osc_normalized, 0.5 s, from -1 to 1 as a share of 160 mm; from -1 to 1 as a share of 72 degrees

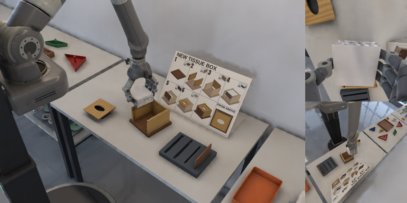R 526 -16 151, 0 0 -100, 99 -12 0, 91, tips 0 -60 176, 30 55 178, 0 55 178, -30 55 178. Base. Camera -181 -874 974, 53 58 -62, 74 -68 0

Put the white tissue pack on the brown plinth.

[-0.160, -0.378, -0.055, -0.003, -0.002, 0.052, -0.01, 0.000, -0.007, 0.000, 0.000, 0.000, 0.000, 0.000, 0.000, 0.000, 0.000, 0.000, 0.000, 0.000, 0.000, 0.000]
